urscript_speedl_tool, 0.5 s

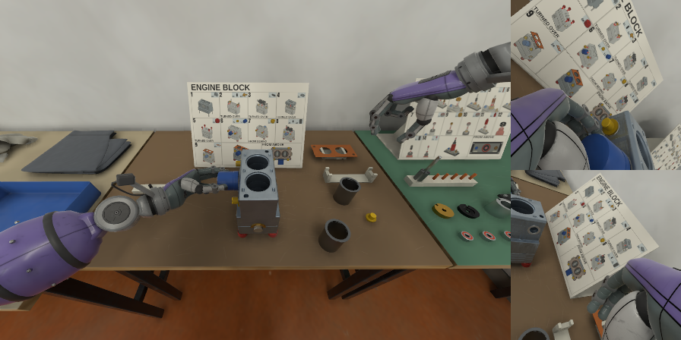R 317 223 348, 0 100 0, -71 0 71, 38, tips 15 20 124, 24 73 125, 6 74 125, -10 40 66. L -80 326 287, 100 1 1, 2 -30 -95, 42, tips 15 -19 124, 24 -75 125, 6 -76 125, -10 -42 56. Base. Head 0 45. Camera 1266, 0 71 71, 100 0 0

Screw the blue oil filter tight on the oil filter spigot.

speedl(in_tool([0.000, 0.000, 0.000, 0.00, 0.00, 0.00]), a=5) # right
rq_move(152) # right
set_thumb([0.000, 0.000, 0.000]) # right
set_index([0.000, 0.000, 0.000]) # right
set_middle([0.000, 0.000, 0.000]) # right
set_ring([0.000, 0.000, 0.000]) # right
speedl(in_tool([-0.001, 0.000, -0.002, 0.01, 0.01, 0.96]), a=5) # left
rq_move(183) # left
set_thumb([0.002, 0.003, 0.001]) # left
set_index([0.000, -0.001, 0.002]) # left
set_middle([0.000, -0.003, 0.002]) # left
set_ring([0.000, 0.000, 0.000]) # left
set_base([0.000, 0.000, 0.000])
set_head([0.00, 0.00])
